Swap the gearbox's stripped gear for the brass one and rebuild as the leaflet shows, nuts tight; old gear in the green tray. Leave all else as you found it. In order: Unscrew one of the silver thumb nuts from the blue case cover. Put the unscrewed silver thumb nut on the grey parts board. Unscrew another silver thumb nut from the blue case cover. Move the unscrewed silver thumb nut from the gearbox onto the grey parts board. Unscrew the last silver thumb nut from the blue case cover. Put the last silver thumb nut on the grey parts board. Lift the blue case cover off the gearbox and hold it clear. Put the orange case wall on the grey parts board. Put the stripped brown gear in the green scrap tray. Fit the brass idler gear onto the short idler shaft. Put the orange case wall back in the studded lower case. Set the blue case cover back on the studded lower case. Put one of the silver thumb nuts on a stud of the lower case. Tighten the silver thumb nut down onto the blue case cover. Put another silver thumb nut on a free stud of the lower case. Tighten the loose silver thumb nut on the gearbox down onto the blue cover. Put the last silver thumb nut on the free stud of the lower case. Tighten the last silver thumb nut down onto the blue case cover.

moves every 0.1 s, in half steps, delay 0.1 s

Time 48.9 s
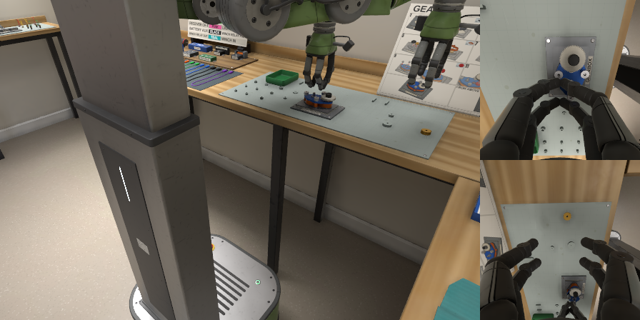C534 R614565439500600501437500423066t518459647i518541647m482541647r482459647e544515410 L557582477500600500426500432000t518507646i518494646m482494647r482506647e481523466

Re501500502 L520498502502620499500m500505497e524516504
L518498498500620500500i500502498r500495497e523514502
Re503504501 L516498495500620500500e522512501
Re503498501 L514498491500620500500t500497499i500502499r500495498e519512500
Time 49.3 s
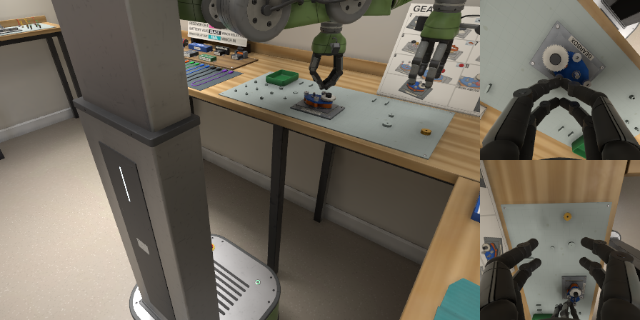C534 R615565439500600501437500423066t518459647i518541647m482541647r482459647e544515410 L562582478500600500401500515000t518507646i518494646m482494647r482506646e486526467

L511498488500620500500t500497499m500505498r500495498
L508508490500594500500
L501524494499546498500i500503499r500495498
L495526503499486498500
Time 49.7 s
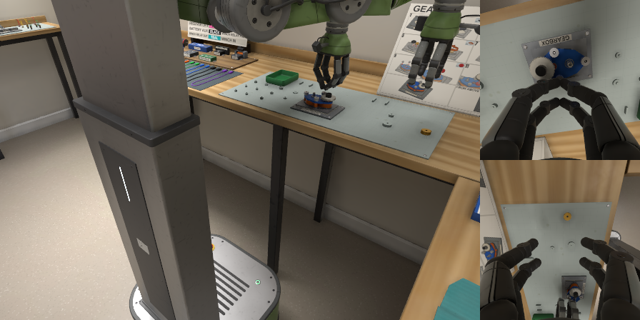C534 R615565439500600500437500423066t518459647i518541647m482541647r482459647e544515410 L565582476500600500444499583000t518506646i518493646m482494646r482506646e489528466

L490516511500426500500
L484514512500390500500t500494497i500507498m500509496r500490496
L480514513500378500500t500493497i500508497m500511495r500489495
L478514509500378500500
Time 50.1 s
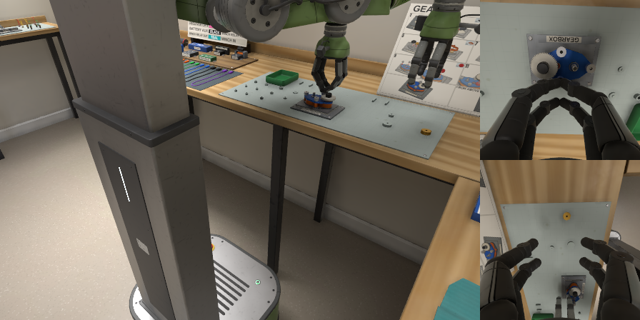C534 R614564439500600501437500423066t518459647i518541647m482541647r482459647e544515410 L564584477501600500410501544000t518506646i518494645m482494646r482506646e487527467

L476514503501378502500m500512495e480502498
L476514499501376502500r500489496
L477514493501376502500i500508498
L479514489501378502500
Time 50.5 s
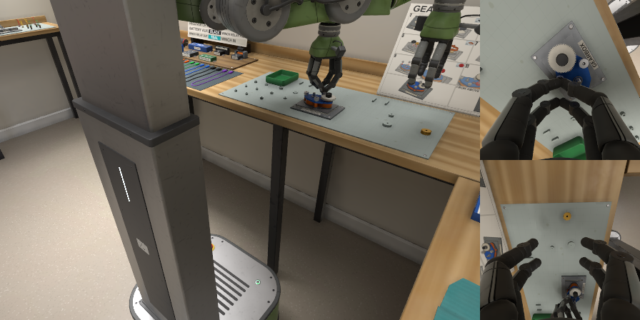C534 R614565439500600501437500423066t518459647i518541647m482541647r482459647e544515410 L560584478501600499405500469000t518506646i518495644m482494646r482506646e484526467

L482514486501378502500m500512495r500488495
L487506487501404502500t500492497
L490488492501450502500m500513495
L497482502501510502500
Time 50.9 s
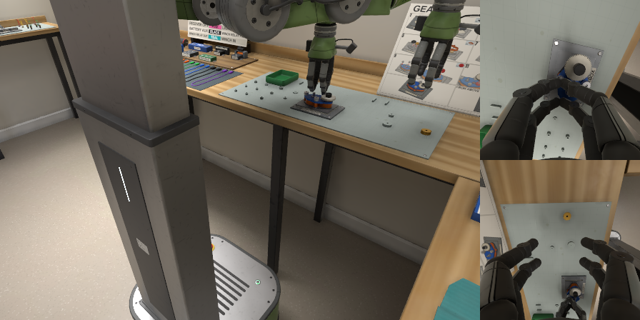C534 R614565439500600501437500423066t518459647i518541647m482541647r482459647e544515410 L558584475501600500457500409000t518506646i518495645m482494647r482506647e481523466

Re499500498 L504484510501570502500m500512495e509508504
L507492512500606500500
L509496511500618500500i500509496
L511498507500620500500
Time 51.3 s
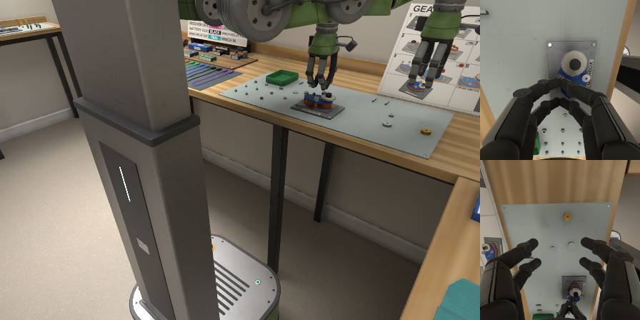C534 R615565439500600501437500423066t518459647i518541647m482541647r482459647e544515410 L559582477500600500426500433000t518506646i518494646m482495647r482506647e482524466

L514500503500620500500
L516500499500620500500
L517498497502620499500t501496499i500504499m500507497r500493497
L515498493501620497500t500497499i500503499m500506497r500494497
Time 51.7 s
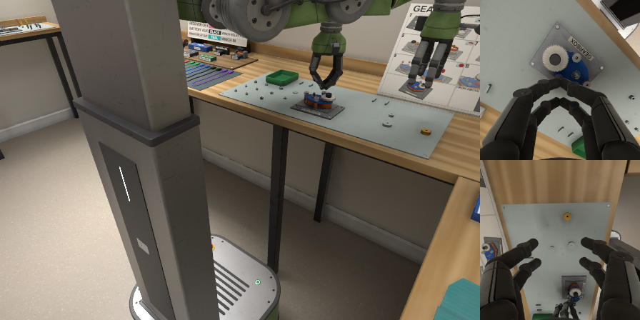C534 R615565439500600500437500423066t518459647i518541647m482541647r482459647e544515410 L563582478500600500403500526000t518506646i518494646m482495647r482506647e487527467

Re502500499 L510498489500620500500e515516498
L505508490500592500500t500497498m500506497
L501524494500546500500
L497526502500486500500r500494497
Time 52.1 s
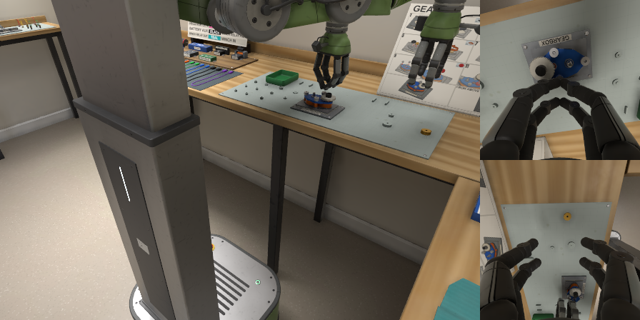C534 R615565439500600501437500423066t518459647i518541647m482541647r482459647e544515410 L565583476500600500446500584000t518506647i518494646m482494647r482506647e489530466

L490516511500426500500i500502499m500505497
L485514514500390500500t500493497i500506498m500510495r500490495
L481514512500380500500i500507498m500511495r500489495
L478514507500378500500t500493497r500489495
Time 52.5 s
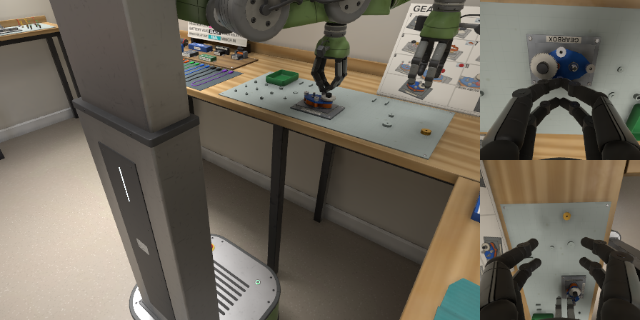C534 R614564439500600501437500423066t518459647i518541647m482541647r482459647e544515410 L564584477500600500410500544000t518507646i518495644m482494646r482506646e487528467

L476514503500376500500
L476514499501376502500t500492497m500511495r500488495e476504496
L475514494501376502500i500507497m500512495
L479514489501378502500
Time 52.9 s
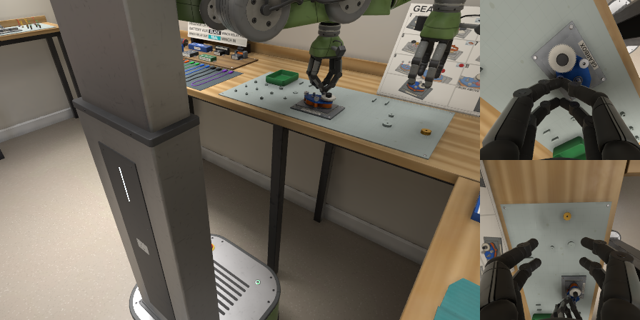C534 R614565439500600501437500423066t518459647i518541647m482541647r482459647e544515410 L560584478501600499409500458000t518507646i518496645m482494646r482506646e483527467

L482514486501378502500
L487504487501404502500i500507498
L491488494501450502500
L490482499
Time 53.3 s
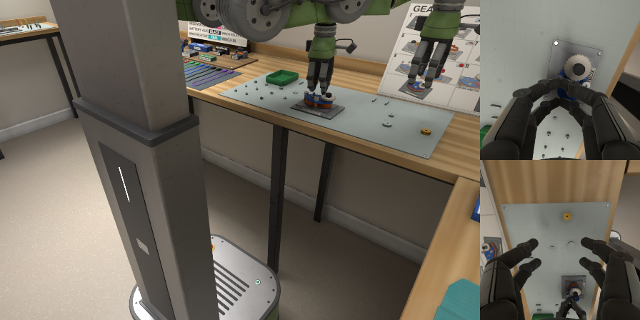C534 R614565439500600501437500423066t518459647i518541647m482541647r482459647e544515410 L558584475501600499457500410000t518506646i518495645m482494647r482506647e481525466

L483484503
L482494504i500509496
hold
hold
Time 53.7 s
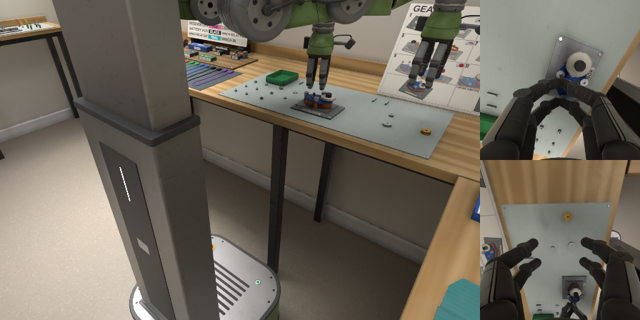C534 R615565439500600501437500423066t518459647i518541647m482541647r482459647e544515410 L555582476500600500464500407000t518506646i518494646m482494647r482506647e478524466

L497498499
hold
Lt500496499i500503499m500507498r500493498
L501498502500516500500t500498499i500501499m500504498r500496498
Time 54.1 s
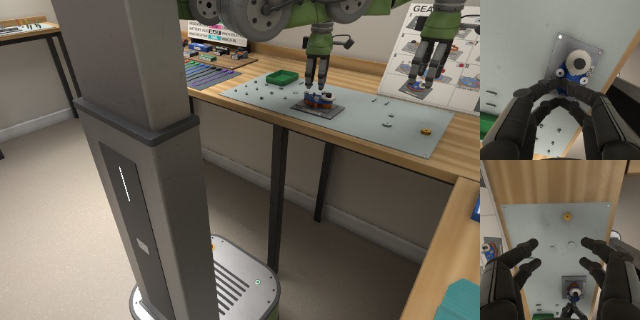C534 R615565439500600500437500423066t518459647i518541647m482541647r482459647e544515410 L555582476500600500464500407000t518506646i518495646m482494647r482506647e478524466

L505500504500548500500t500504499i500495500m500497499r500503499
L509500506500570500500t500511500i500489501m500489500r500511500
L511500507500578500500t500513500i500487501m500486500r500513500
Re501500502 L513498506502578499500i500490501m500489500e518514503
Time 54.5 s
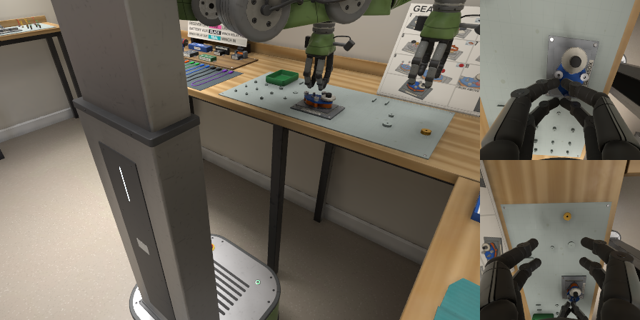C534 R614565439500600501437500423066t518459647i518541647m482541647r482459647e544515410 L557582477500600500432500427009t518513646i518488646m482489647r482512647e481524466

L514500503502578499500t500504500
L510504501500560500500
L503512501500530500500t500499500i500500499m500500501
L498518501i500501500m500501500
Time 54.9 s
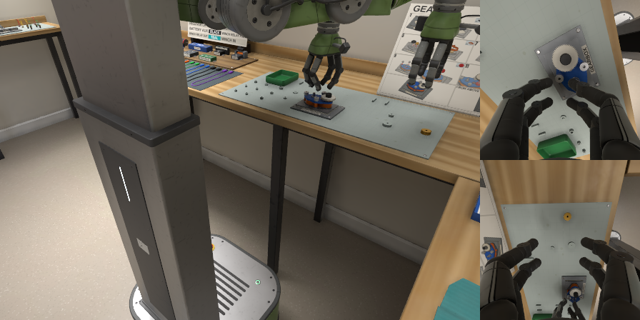C534 R615565439500600500437500423066t518459647i518541647m482541647r482459647e544515410 L560583478500600500406500467023t518520647i518480647m482480646r482519647e484527467

L496518500m500501500
L497512499t500495500i500504500m500506499r500495500
Li500505500
L497500499t500495500i500505500m500505500r500495500
